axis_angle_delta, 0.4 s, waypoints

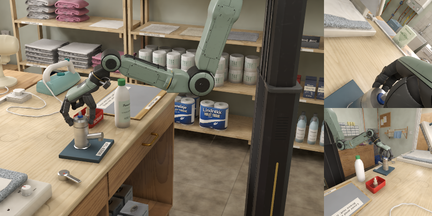R 628 88 126, 1 -2 -100, 100 7 1, 53, tips 19 17 148, 32 88 150, 7 89 149, -14 52 67. Camera 306 1645 850, 1 -92 -40, -100 -1 1

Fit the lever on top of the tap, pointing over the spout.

position: 0.3 2.0 5.4; rotation: 0.03 0.05 1.00 5.9; gripper: 6.8; thumb: 0.1 -0.4 0.1; index: -0.1 1.0 0.0; middle: 0.1 1.1 0.1; ring: 0.0 -0.2 0.9
